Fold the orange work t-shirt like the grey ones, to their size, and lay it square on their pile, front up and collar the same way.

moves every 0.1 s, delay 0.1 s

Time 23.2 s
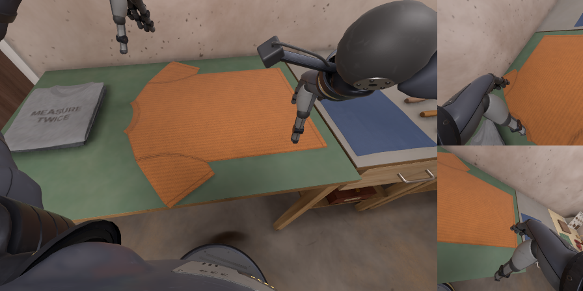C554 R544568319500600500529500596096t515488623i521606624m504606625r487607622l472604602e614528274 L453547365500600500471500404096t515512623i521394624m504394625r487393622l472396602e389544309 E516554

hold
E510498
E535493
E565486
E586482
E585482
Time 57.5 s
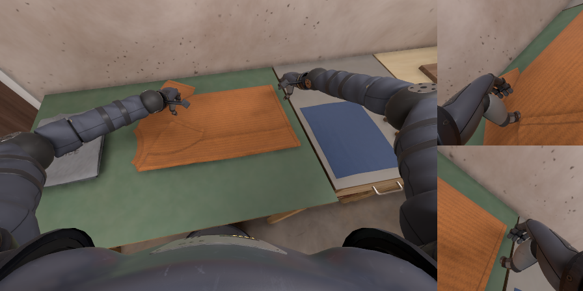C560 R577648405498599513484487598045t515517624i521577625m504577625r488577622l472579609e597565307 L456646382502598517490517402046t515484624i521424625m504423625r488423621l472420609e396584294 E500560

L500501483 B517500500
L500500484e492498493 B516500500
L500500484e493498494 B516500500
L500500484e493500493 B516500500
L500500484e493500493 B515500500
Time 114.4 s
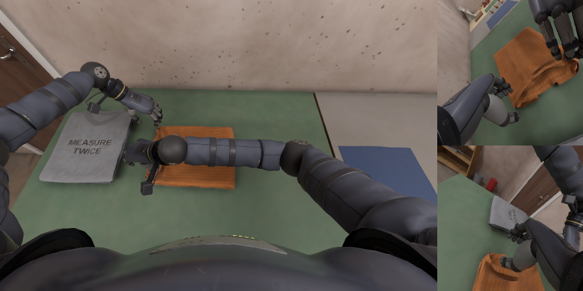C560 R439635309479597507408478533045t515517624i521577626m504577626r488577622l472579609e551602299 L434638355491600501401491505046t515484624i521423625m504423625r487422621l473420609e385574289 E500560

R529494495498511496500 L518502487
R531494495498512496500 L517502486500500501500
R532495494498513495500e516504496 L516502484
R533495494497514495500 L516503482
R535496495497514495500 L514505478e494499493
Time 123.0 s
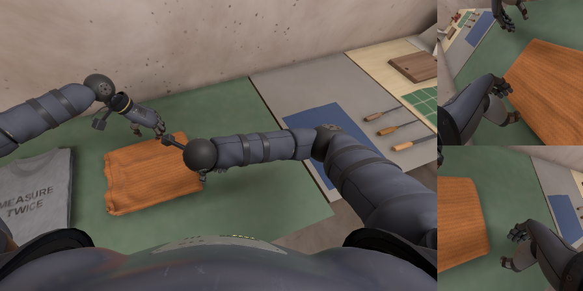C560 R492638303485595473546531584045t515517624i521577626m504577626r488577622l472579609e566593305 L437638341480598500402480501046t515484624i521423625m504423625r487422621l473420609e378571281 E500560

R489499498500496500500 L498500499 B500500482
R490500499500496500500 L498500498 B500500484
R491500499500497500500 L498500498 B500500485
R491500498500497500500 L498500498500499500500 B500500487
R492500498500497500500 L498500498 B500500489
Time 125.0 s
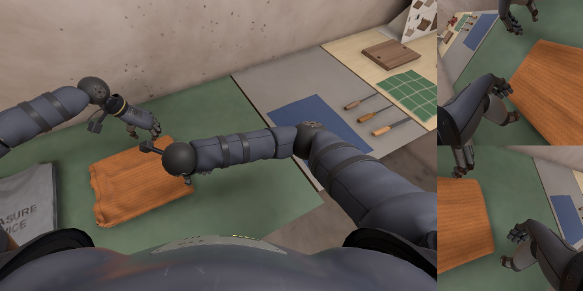C560 R480638301487595472538531587040t515520624i521575626m504575626r488574622l472576609e556592306 L434638339479598499402478496041t515481624i521425625m504425625r487426622l473423609e376570279 E500560

R497504499500509501500t501511498i500492499m500495499e496495503 L512503508499497503500t501488498i500506500m500502500
R496505499499510502500t500495501i500501500m500499500e495494504 L513504508499497503500t500496499i500502500m500501500
R496506499499511502500e495494504 L513505509499496503500t501490498i500506499m500504499
R497507499500512502500e494495503 L513506509498496503500t499506501i500498500m500501500
R496508499500512502500e495501499 L514507508498496504500
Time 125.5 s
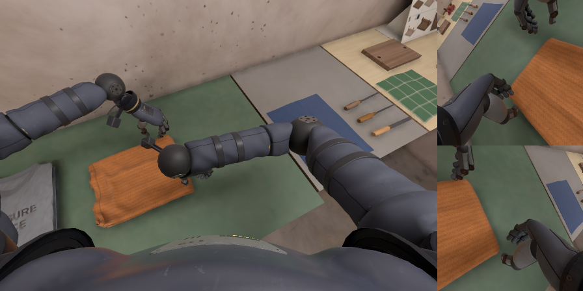C560 R478641300479594474553533578034t515523624i521572625m504572625r488573622l472575609e553590308 L441640344473596494404473490026t516471623i521431625m504429624r487427621l473425609e381572286 E500560

R496509498499512502500e496507495 L513508507499496504500m500499501
R497510498499512502500 L512509506499496503500
R497510498500512501500 L510510506499496503500
R498510498500510501500 L509511505499496503500
R498510498499508501500 L508511504499497503500
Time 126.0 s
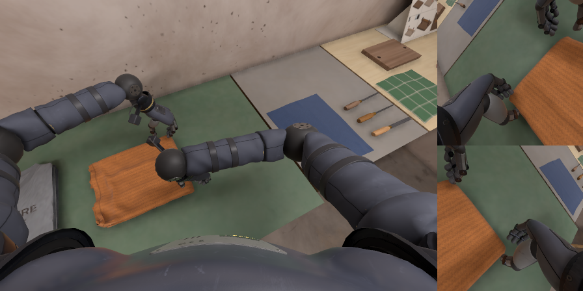C560 R476646300471593479568535564036t515521624i521572625m504572625r488573622l472575609e551593305 L447645347468594489407466484036t515478624i521428625m504428625r487427621l473425609e389575292 E500560

R498510499499507501500 L507512503500498502500
R498510499500505501500 L505512502500498501500
R499509499500504501500 L504511501500499501500
R499507499500503500500 L503509501500499501500
R500504499500502500500 L502505501
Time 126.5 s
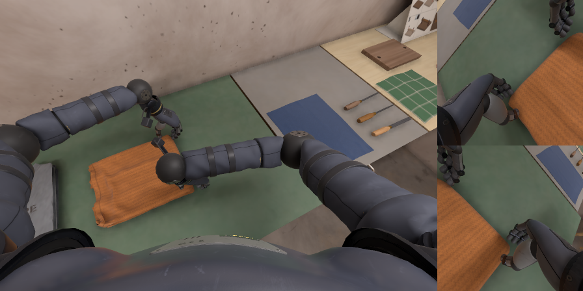C560 R475652299467593482574537556036t515521624i521572625m504572625r488573622l472575609e550597302 L450652348465593487409463480036t515478624i521428625m504428625r487427621l473425609e393578295 E500560

hold
hold
hold
R499501501 L502501499
R499503503 L504503500
R498505504 L506504500
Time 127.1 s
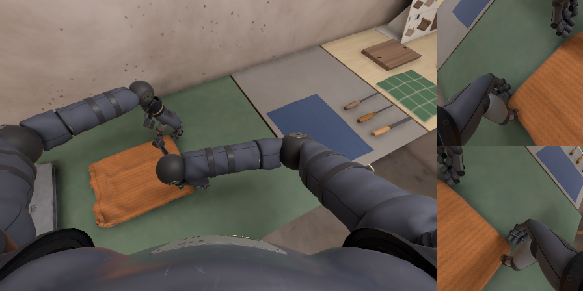C560 R474653300467593482575537555036t515521624i521572625m504572625r488573622l472575609e550598302 L451653348465593487409463480036t515478624i521428625m504428625r487427621l473425609e394579296 E500560

R498506503e500505496 L505505500
R499507502 L504507499
R500507501 L502507499
R500507500 L501507500
R500507500e501507494 L500508500
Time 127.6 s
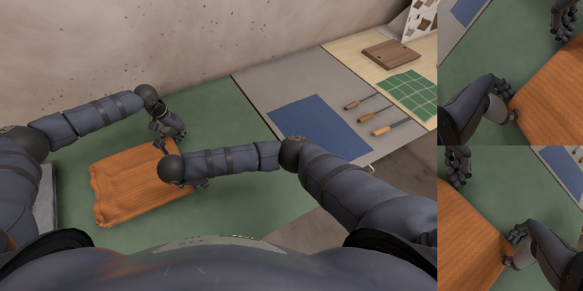C560 R474656301467593482575537555036t515521624i521572625m504572625r488573622l472575609e550599300 L453656348465593487409463480036t515478624i521428625m504428625r487427621l473425609e396581296 E500560

R500506500 L500507500
R500505500 L500505500
R500503500 L500503500
hold
hold
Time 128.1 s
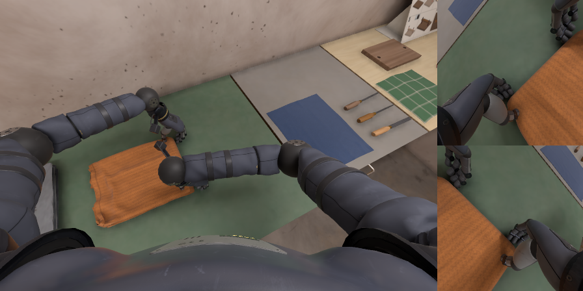C560 R474659301467593482575537555036t515521624i521572625m504572625r488573622l472575609e550602298 L453659348465593487409463480036t515479624i521428625m504428625r487427621l473425609e397582296 E500560

R499500499t500502500i500499500m500499500r500498500l500498500e500503497 L499500499t501498500i500501500m500502500r500501500l500501500
R498501499t500505500i500496500m500495500r500495500l500494500e499506494 L498501499t500495500i500504500m500505500r500505500l500504500
R497501498r500495500e498507493 L497501499t500495500m500505500l500504500
R497501498t500505500i500496500m500495500r500495500l500495500e498507494 L497501498t500495500i500504500m500505500r500505500l500505500
R497501499t500504500i500496500m500495500r500495500l500495500e498504496 L497501498t500496500i500504500m500505500r500505500l500505500
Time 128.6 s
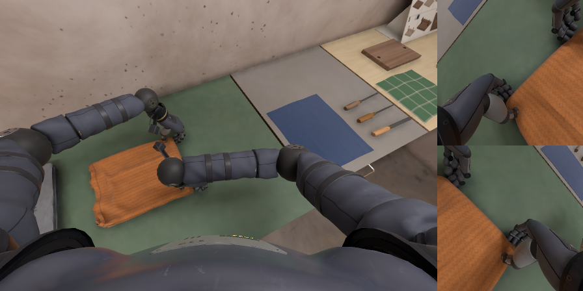C560 R473659300467593482575537555028t515525624i521569625m504567625r488568622l472569609e549604296 L452659348465593487409463480028t515475624i521431625m504433625r487432621l473428609e397582296 E500560

R497501499t500504500i500496500m500495500r500495500l501495500 L497501499t500496500i500504500m500505500r500505500l500505500
R497501499t500505500i500496500m500495500r500495500l501495500 L497501499t500495500i500504500m500505500r500505500l500505500
R498502498t500505500i500496500m500495500r500495500l500495500 L497502498t500495500i500504500m500506500r500505500l500505500
R498502498t499505500i500496500m500495500r500495500l500495500 L497502498t500495500i500504500m500506500r500505500l500506500
R497501499t499506500i500496500m500495500r500494500l500495500 L497502499t500494499i500504500m500506499r500505500l500506500
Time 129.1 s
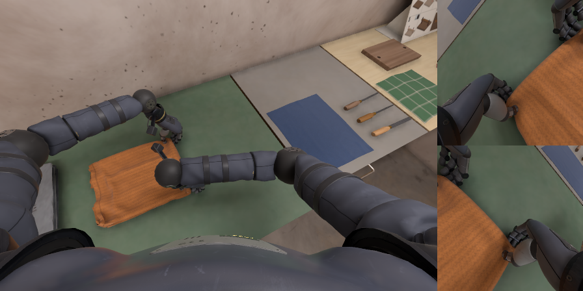C560 R471660300467593482575537555016t516531625i521563625m504561625r488561622l472561609e548605295 L450660347465593487409463480016t515470625i521437625m504440626r487440622l472437609e395582295 E500560

R496501499t499506499i500496500m500495499r500494500l500495500 L497501499t500494499i500505500m500506499r500505500l500506500
R496502498t500507499i500495500m500494500r500494500l500495500 L497502499t500494500i500505500m500506500r500505500l500506500
R497502498t500507499i500495500m500495500r500494500l500495500 L497502498i500506500m500506500r500505500l500506500
R498502499t500502500i500495500m500495500r500494500l500495500 L496502498t500499499i500506499m500507499r500505500l500506500
Rt500502499i500494499m500494499r500495500l500495500 Lt500499499i500507500m500508499r500505500l501506500
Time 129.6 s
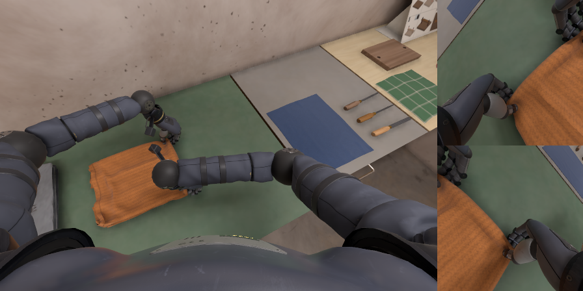C560 R470660299467593482575537555007t515534625i521558626m504555626r488551622l472553609e546605295 L449660347465593487409463480009t515467626i521442626m504446627r487447622l472446610e394582294 E500560

Ri500493499m500493499 Li500507499r500505500
Ri500493499m500494499 Li500508498
Lt500489498m501505498
Ri500493499 Lt502476493i499511496m501508496
Rt500508498i500497499 Lt503466487i498517493m501511494
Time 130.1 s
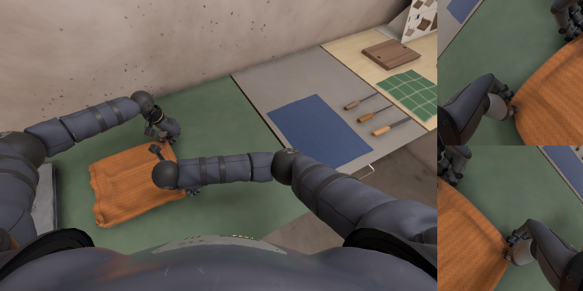C560 R469660299467593482574537555007t515529626i521553626m503550626r488547622l472549609e546605295 L448660346465593487409463480006t515470625i521448626m504450627r487453622l473451610e394582294 E500560

Rt501520495i499492497m501495498 Lt503464484i498519492m501512493
Rt502531489i498486494m501491496 Lt503465484
Rt504538484i498482492m501489494
Ri499481492 Lt504465485
Rt504537484m503488494 Li499519491
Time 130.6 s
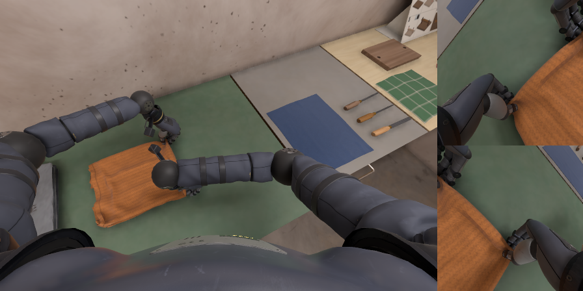C560 R469660299467593482574537555004t515532625i521553626m501550626r488547622l472549609e546605295 L448660346465593487409463480002t515467625i520449626m502451627r487453622l473451610e394582294 E500560

Ri498481491
Ri499480491 Lt504465484i499520491
Rt504538483i499480491
hold
hold
Li499520491
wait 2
R500498499 L499498501
R501494499 L499494500
R501489500 L499489500
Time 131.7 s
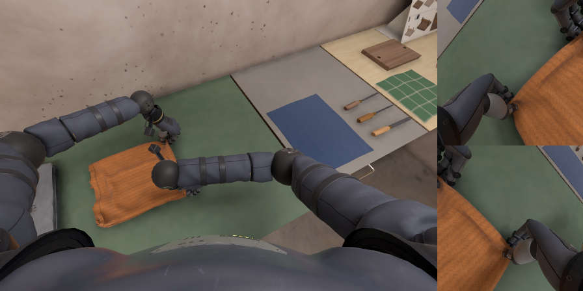C560 R469660299467593482575537555004t515532625i520552626m502550627r487548622l472549609e546605295 L448660346465593487409463480002t515467625i521449626m502450627r487453622l473451610e394582294 E500560

R501485500 L499485501
R501481500r500499499 L501481501
R501479500 L501478501
R502477501e500492508 L501476500e496487503
R502475501e499486512 L502474501
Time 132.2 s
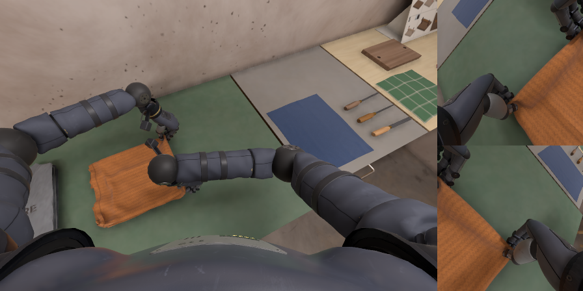C560 R470651299467593482575537555004t514533625i520552626m502551627r487548622l472549609e546603296 L448651346465593487409463480002t515467625i521449626m502451627r487453622l473451610e392579294 E500560

R502472501e498479517 L503473501
R502471501500500499500e498473521 L503472502500500499500
R503471501501500499500e497469522 L503470502
R504470501501500498500e496466521 L504469502500500498500
R505470501501500497500e496464520 L504469502501500497500
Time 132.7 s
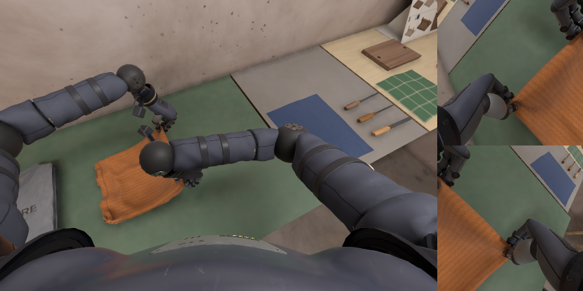C560 R471636300468593483575536556004t514533625i520552626m502551627r487548622l472549609e545591306 L450636347466593487409464480002t515467625i521449626m502451627r487453622l473451610e390572295 E500560

R505470502501500497500e495462518 L504470502501500497500
R504470502502500498500e496460516 L504471502500500497500
R504471502502500498500e495459513 L505472502500500497500
R505473501501500497500e498462511 L505473502501500497500
R505474501501499498500e498464508 L504474502501499498500
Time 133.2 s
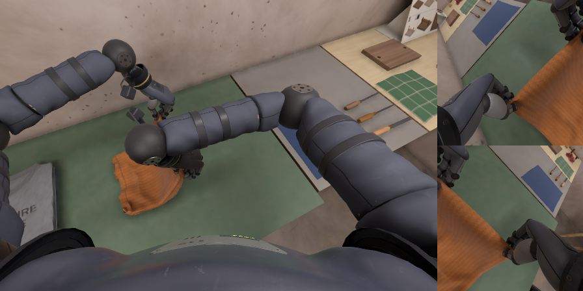C560 R474619301472595487577530557004t514533625i520552626m502551627r487548622l472549609e543570315 L452620348471595488407469480002t515466625i521449626m502451627r487453622l473451610e388566295 E500560

R504476502501499498500e499467506 L503476501500499498500
R504479502501499498500e499469504 L504478501500500497500
R504482502501499498500e500469503 L503481502500500498500
R504484501e501470502 L503484502500499498500
R503487501501500499500e500476500 L503487501e500498500
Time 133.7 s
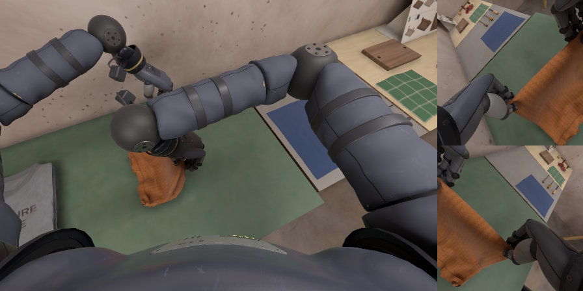C560 R476607302476596488577526558004t514533625i520552626m502551627r487548622l472549609e542551318 L454607349476596489406474479002t515466625i521449626m502451627r487453622l473451610e388562296 E500560

R503490501501500499500e500482500 L502490500e500496501
R502494500e501491500 L501495500500500500500
R501498500e501496500
Re500499500
hold
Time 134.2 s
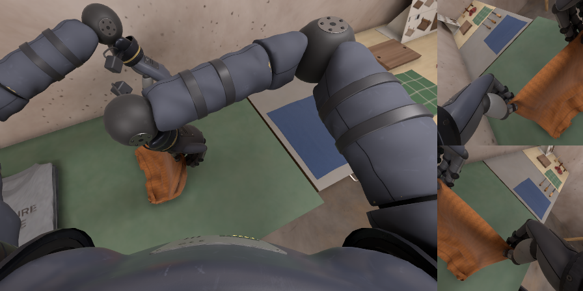C560 R478602302477597489577524559004t514533625i520552626m502551627r487548622l472549609e542543318 L455602350477597489406475478002t515466625i521449626m502451627r487453622l473451610e388561297 E500560

hold
hold
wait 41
R501497500 L500497500501500499500
R501494500501500499500 L501494500
R501491500e498491499 L501491500500500499500
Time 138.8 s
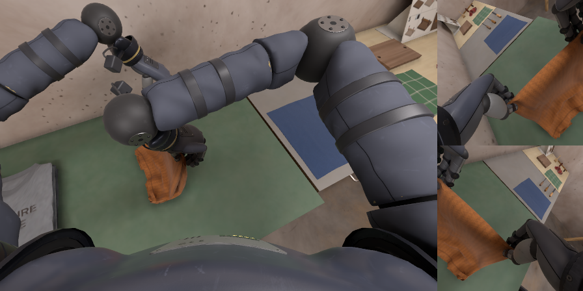C560 R478602302477597489577524559004t514533625i520552626m502551627r487548622l472549609e542543318 L455602350478597490406476478002t515466625i521449626m502451627r487453622l473451610e387561297 E500560

R502489500501499499500e498484498 L501489501500499498500
R503488501501499498500e500478498 L502488501501499498500
R503486501501499498500e499479497 L502486501501499498500
R503484501502499498500e499478496 L502484501500499498500
R505483502502499498500e501474495 L502483501500499497500
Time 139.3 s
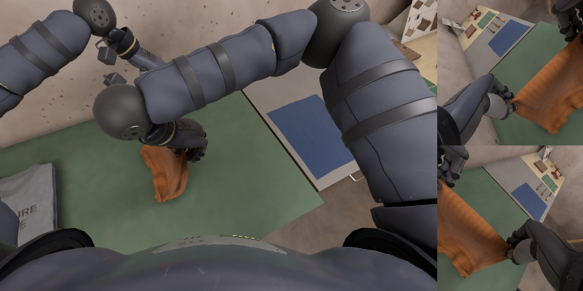C560 R479596303481598491577521560003t515533625i520553626m502551627r487548622l472549609e542534317 L456596350481598490405479476002t515466625i521449626m502451627r487453622l473451610e387559297 E500560

R505482503502499498500e503476495 L502482502501499497500
R506481503502499497500e503475494 L502481502501498497500
R506480503502498497500e503472492 L503480501501498497500
R507479503502498497500e504475492 L503479502501498496500
R508479504502498497500e506475491 L504478502501497496500
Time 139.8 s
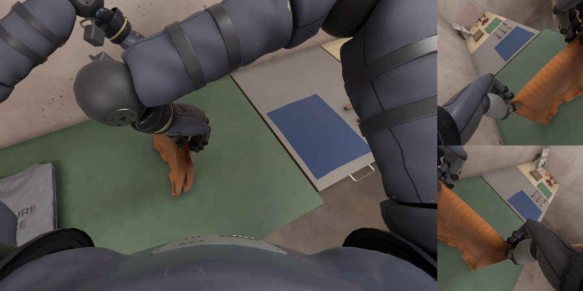C560 R482586305485599495576514563003t515533625i520553626m502551628r487548622l472549609e543520314 L457586351487599491405485473002t515466625i521449626m502450627r487453622l473451610e387556297 E500560

R508478505503497497500e507472489 L504478503501497496500
R509476506503496497500e508476490 L504477503502497496500
R510476506503496497500e510481492 L504475503502496496500
R512477507503496497500e512479490 L504476503501495496500
R513479508503495496500t504536484e512475486 L504479503501495496500
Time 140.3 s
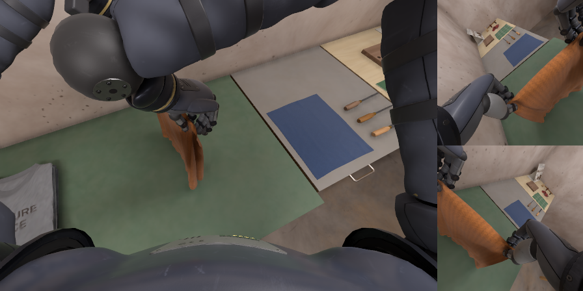C560 R487574308491600499573507568003t515534625i520553626m502551628r487548622l472549609e547507309 L460574353495600493406494467002t515466625i521449626m502450627r487453622l473451610e387552298 E500560

R513482510504494496500e513474484 L504483504502494495500
R514485510504493497500e515476484 L504486504502493495500
R517488512504492497500e518478484 L504488503502491495500
R519490515504490497500e521481485 L504489502503490495500
R520491516505488497500e526489490 L504491502503489496500
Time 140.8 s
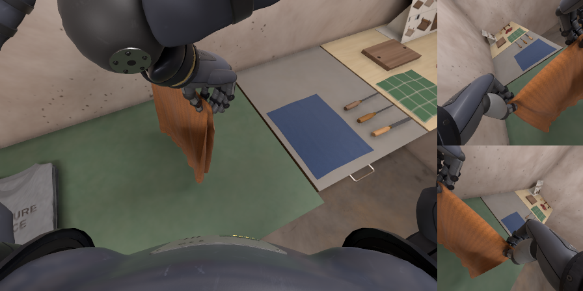C560 R495565314498600505564497577003t515534625i520553626m502551628r487548622l472549609e555494301 L463565355505600496411503455002t515466625i521449626m502450627r487453622l473451610e387550297 E500560

R521492517505487497500e530496494 L504492502503487496500
R522493519505486497500 L504493501503486495500
R522494520505486497500 L504494500504486495500
R520496520505487498500 L505496499504486496500
R519498519505487499500 L505498499503487497500
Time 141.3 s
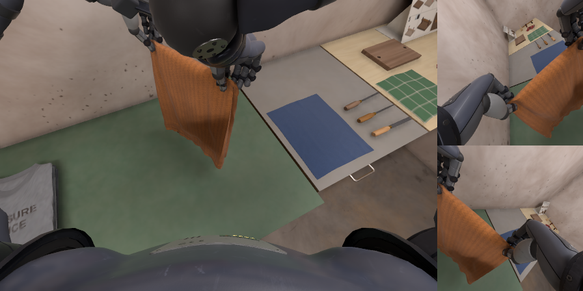C560 R506561324501599514542487590003t516535625i520554627m502551628r487548622l472549609e572491297 L465561356514599505425514436002t515466625i521449626m502450627r487453622l473451610e383549294 E500560

R518499519504487499500e535514500 L506499499503487497500
R517499519504488499500e533516499 L507499500504488497500
R517500519505488499500 L507500500503488497500
R515500518505488499500 L506500499503488498500
R514500518504489499500 L507500498503489498500
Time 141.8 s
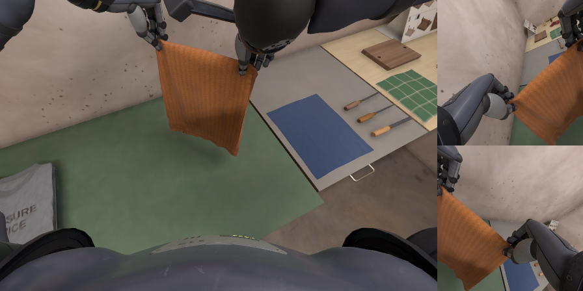C560 R516560335499597522519478596002t517535625i520554627m502551628r487548622l472549609e590499295 L468560356517597515444522420002t514466625i521449626m502450627r487453622l473451610e382549292 E500560

R513500517504490500500 L507500498503490498500
R513500516504490500500 L507500499503490499500
R512499516503490500500 L507500499503490499500
R511499515503491501500 L507500498503491499500
R509500514503492501500 L507500498503492499500t505466485
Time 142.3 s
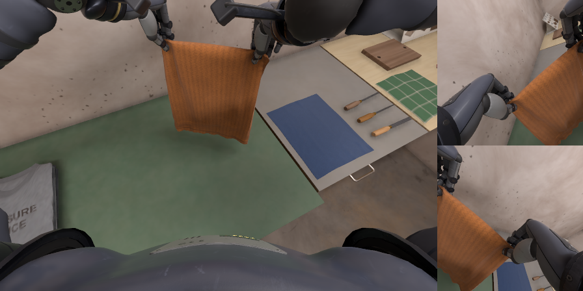C560 R523560345495596528499472596002t517535625i520554627m502551628r487548622l472549609e604507291 L472560356516596524461528412002t514466625i521449626m502450627r487453622l473451610e384549295 E500560

R508500513503493500500e513508493 L506500499502492499500
R507500511502493500500 L505500499502493499500
R506499510502494501500 L504500499502494500500
R505500509502495501500 L504500499501495500500
R504500507502496500500 L504499499501496500500
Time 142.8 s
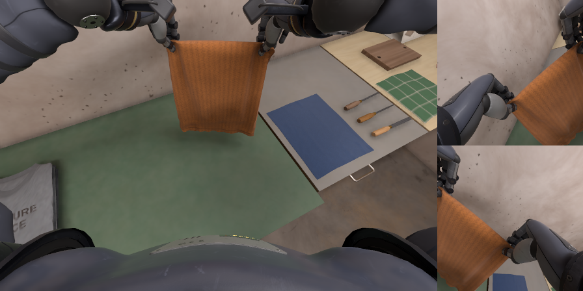C560 R527560352490594531486467594002t518536625i520555627m502551628r487547622l472549609e612512288 L475560355514594530474533409002t514466625i521449626m501450627r487453622l473451610e388549298 E500560

R503499505501497500500t501534484 L503499499501497500500
R502499502 L501500499501498500500
hold
hold
hold
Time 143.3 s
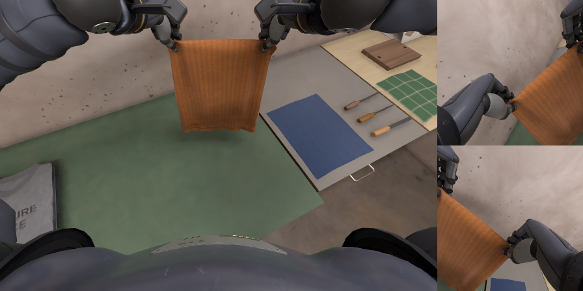C560 R529560354489594532482466592002t518536625i520555627m502551628r487547622l472549609e614514287 L476560355512594532479534408002t514466625i521449626m501450627r487453622l473451610e390549300 E500560

hold
hold
hold
hold
hold
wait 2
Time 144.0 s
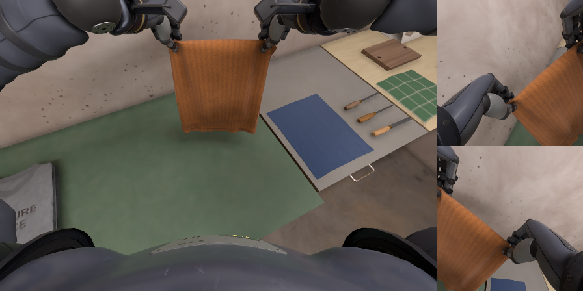C560 R529560354489594532482466592002t518536625i520555627m502551628r487547622l472549609e614514287 L476560355512594532479534409002t514466625i521449626m501450627r487453622l473451610e390549300 E500560

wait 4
B500500499
B499500495
B496500486
B493500475
L502498498 B491500465
L503498498 B489500457
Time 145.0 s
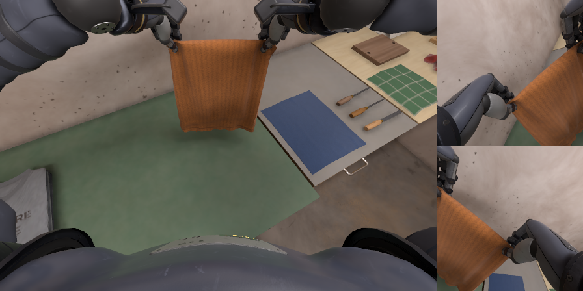C560 R529560354489594532482466592002t518536625i520555627m502551628r487547622l472549609e614514288 L476560355513594532479534408002t514466625i521449626m501450627r487453622l473451610e389549299 E500560

R502499499 B486501449
B484501441
R501499499 B482501435
R501499498 L501499498 B481501431
R501499498 B480501426
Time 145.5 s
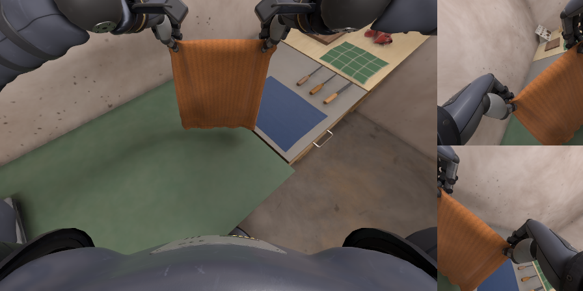C560 R529560355489594532482466592002t518536625i520555627m502551628r487547622l472549609e613514290 L477560355512594532479534408002t514465625i521449626m501450627r487453622l473451610e388549298 E500560

B479502422
B479502421
B479502422
B479502423
B479502425
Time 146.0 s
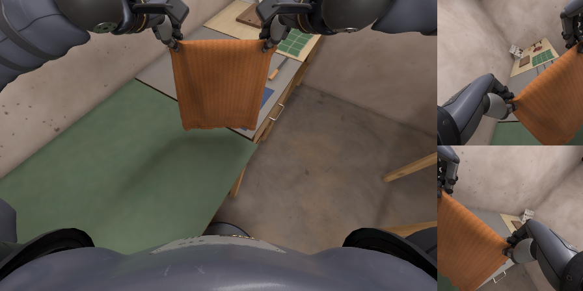C560 R529560354489594532482466592002t517536625i520555627m502551628r487547622l472549609e612514291 L477560355512594532479534408002t515465625i521448626m502450627r487453622l473451610e387549298 E500560

B480502429
B482501433
B483501439
B485501445
B487501453
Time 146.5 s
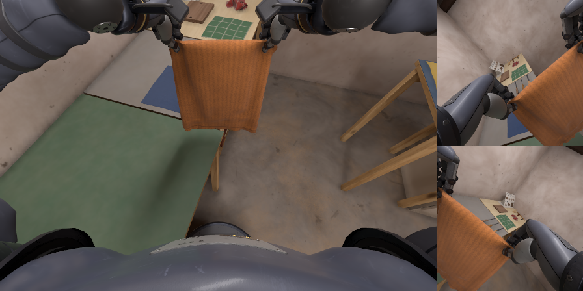C560 R529560354488594532482466592002t516536625i520555627m502551628r487548622l472549609e613514290 L477560355512594532479534408001t515465625i521448626m502450627r487453622l473451610e388549299 E500560

L498500500 B490501461
R498500500 B492501470
R498500501 B495501480
B498501491
R498500501 L498500501 B497501497
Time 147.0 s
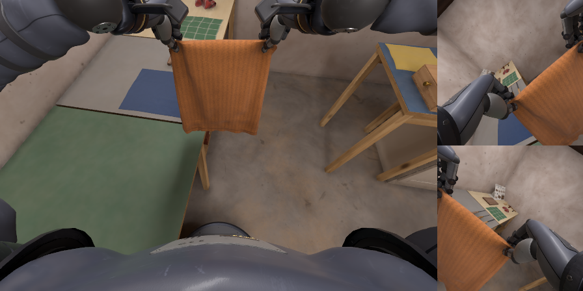C560 R529560355488594533482466592002t516536625i520555627m502551628r487548622l472549609e614514287 L477560355512594533479534409001t515465625i521448626m502450627r487453622l473451610e389549301 E500560

B489501499
B478500500
L501497494 B468500503
B458500503
B450500503
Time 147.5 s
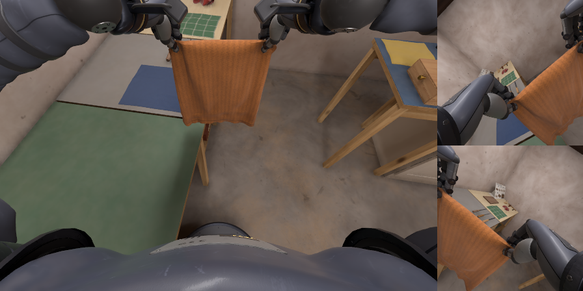C560 R529560354489594532482466592002t516536625i520555627m502551628r487548622l472549609e614514288 L476560355512594532479534408001t516465625i521448626m502450627r487453622l473451610e390549302 E500560

B444500503
B439500502
B436500501
B435500501
B435500501
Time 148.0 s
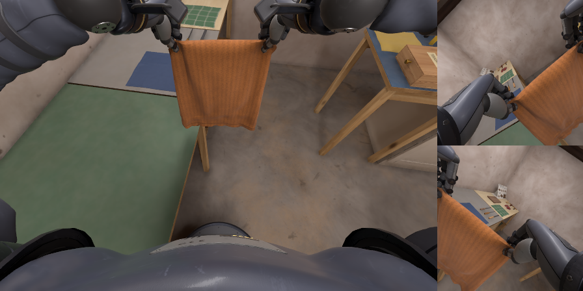C560 R529560354489594532482466592002t516536625i520555627m502551628r487548622l472549609e614514290 L476560355512594532479534408001t516465625i521448626m502450627r487453622l473451610e390549304 E500560

B437500501
B441500501
B448500501
B455500501
B464499501
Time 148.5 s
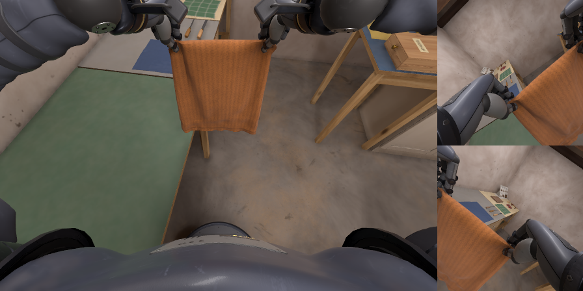C560 R529560355489594533482466592002t516536625i520555627m502551628r487548622l472549609e614514290 L476560355512594533479535409001t516465625i521448626m502450627r487453622l473451610e390549304 E500560

B473499501
B484500499
B494500498
B500500502
B501500509
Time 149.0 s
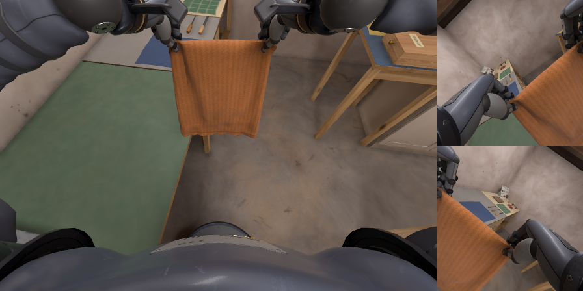C560 R529560355489594533482466592002t516536625i520555627m502551628r487548622l472549609e614514287 L476560355512594533479535409001t516465625i521448626m502450627r487453622l473451610e390549301 E500560

B500500517
B500500525
R498498497 L497498497500500499500 B500500533
R498499499 B500500539
B499500545
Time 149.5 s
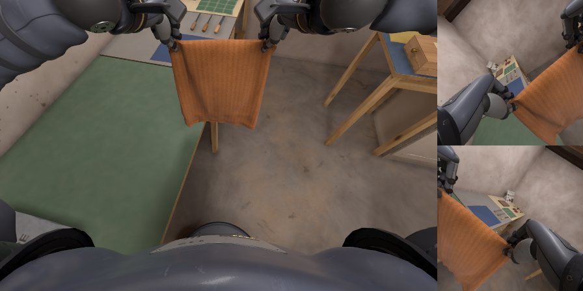C560 R529560355489594533482466592002t516536625i520555627m502551628r487548622l472549609e615514285 L476560355513594532479534408001t515465625i521448626m502450627r487453622l473451610e391549302 E500560

B500500551
B500500557
R499499499500499500500 L499499498 B500500562
B500500566
B500500570
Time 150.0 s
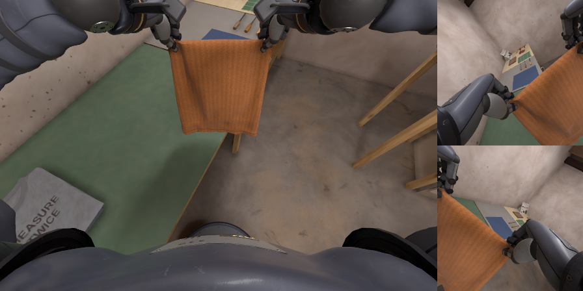C560 R528560355488594532481466592002t517536625i520555627m502551628r487548622l472549609e616514284 L476560355513594532479534408001t515465625i521448626m502450627r487453622l473451610e391549303 E500560

L499500500 B499500574
R499500499 B499500577
B500500579
B500500581
B500500583
